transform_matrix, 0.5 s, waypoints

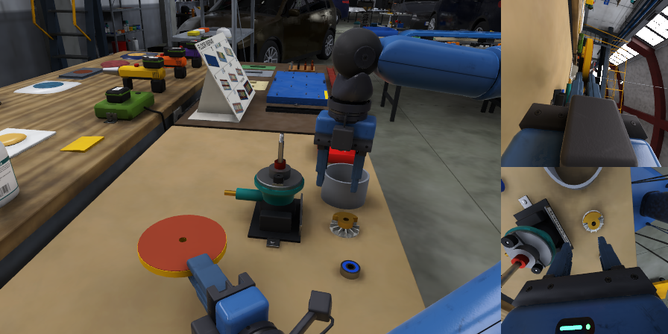R 401 -57 113, 0 1 -100, -100 -5 0, 50. L 523 230 96, 80 -59 0, 0 0 100, 10. Base. Camera 336 523 416, 34 -83 -44, -92 -39 1
right matrix: 0.051 -0.999 0.004 0.401 -0.999 -0.051 0.006 -0.057 -0.006 -0.005 -1.000 0.113; gripper: 0.050
left matrix: 0.593 -0.002 0.805 0.523 0.805 0.002 -0.593 0.230 0.000 1.000 0.003 0.096; gripper: 0.010
base: 0.000 0.000 0.000

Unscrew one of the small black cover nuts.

right matrix: -0.324 -0.946 0.003 0.488 -0.946 0.324 -0.001 -0.019 0.000 -0.003 -1.000 0.152; gripper: 0.024
left matrix: 0.598 -0.002 0.802 0.523 0.802 0.004 -0.598 0.230 -0.002 1.000 0.004 0.096; gripper: 0.000
